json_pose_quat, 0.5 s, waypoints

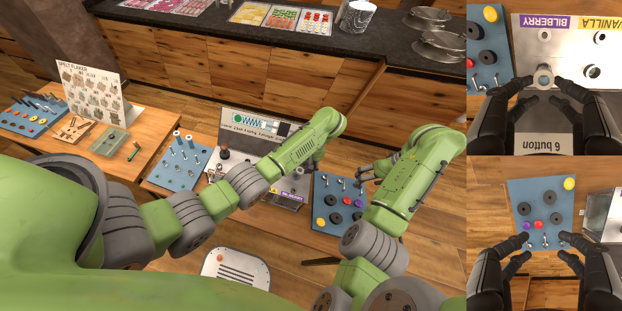R 494 -379 236, 0 0 -100, 4 100 0, 46, tips 18 -31 147, 18 31 146, -18 31 146, -18 -31 146. L 529 -144 196, -1 0 -100, 4 100 0, 29, tips 18 21 147, 18 -23 147, -18 -16 145, -18 16 145. Base. Camera 102 18 833, 52 16 -84, 28 -96 0
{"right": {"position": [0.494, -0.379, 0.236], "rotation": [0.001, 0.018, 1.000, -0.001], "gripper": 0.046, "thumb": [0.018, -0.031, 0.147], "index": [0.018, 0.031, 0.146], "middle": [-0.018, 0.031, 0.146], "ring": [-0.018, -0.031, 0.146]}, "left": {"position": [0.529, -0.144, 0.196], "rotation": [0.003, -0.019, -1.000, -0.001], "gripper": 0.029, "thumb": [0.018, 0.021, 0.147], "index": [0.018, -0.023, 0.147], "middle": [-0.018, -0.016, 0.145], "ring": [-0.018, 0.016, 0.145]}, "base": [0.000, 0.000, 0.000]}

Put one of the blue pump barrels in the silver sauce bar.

{"right": {"position": [0.494, -0.380, 0.235], "index": [0.018, 0.031, 0.147], "middle": [-0.018, 0.031, 0.147], "ring": [-0.018, -0.031, 0.147]}, "left": {"position": [0.529, -0.145, 0.157], "rotation": [-0.001, -0.020, -1.000, -0.003], "gripper": 0.013, "thumb": [0.018, 0.016, 0.145], "index": [0.017, -0.014, 0.144], "middle": [-0.018, -0.014, 0.145], "ring": [-0.018, 0.014, 0.145]}}
